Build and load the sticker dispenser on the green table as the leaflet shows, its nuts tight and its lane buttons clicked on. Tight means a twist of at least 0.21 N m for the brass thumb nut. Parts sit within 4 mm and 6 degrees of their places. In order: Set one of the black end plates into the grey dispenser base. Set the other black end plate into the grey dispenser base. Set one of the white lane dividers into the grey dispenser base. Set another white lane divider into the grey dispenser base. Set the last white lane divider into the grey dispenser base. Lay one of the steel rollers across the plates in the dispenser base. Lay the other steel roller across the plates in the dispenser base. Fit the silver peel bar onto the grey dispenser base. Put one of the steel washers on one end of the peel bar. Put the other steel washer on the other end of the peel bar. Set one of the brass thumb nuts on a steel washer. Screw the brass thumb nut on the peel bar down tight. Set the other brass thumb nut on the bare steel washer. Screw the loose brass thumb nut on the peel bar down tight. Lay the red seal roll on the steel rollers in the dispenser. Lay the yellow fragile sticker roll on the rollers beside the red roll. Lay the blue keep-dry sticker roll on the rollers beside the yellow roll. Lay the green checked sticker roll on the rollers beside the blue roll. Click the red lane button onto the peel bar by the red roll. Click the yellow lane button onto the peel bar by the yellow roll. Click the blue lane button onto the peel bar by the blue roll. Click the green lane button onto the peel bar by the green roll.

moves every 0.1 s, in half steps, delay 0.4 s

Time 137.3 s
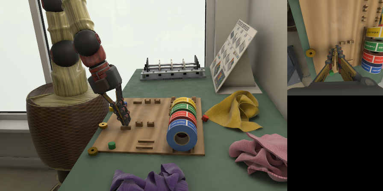C521 R475600459533594494593466485001e418461530

R500496500
hold
hold
hold
hold
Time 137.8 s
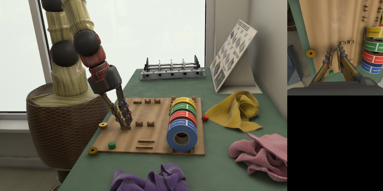C521 R475600459533594494593466485021e417461530

R498496502
R498494502
R498492502
R498490504
R500488504
R500486502
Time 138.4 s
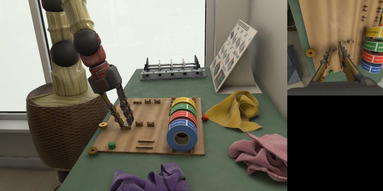C521 R475600459533594494593466485024e417461530

R500484502
R498480502
R498480502
R498484502
hold
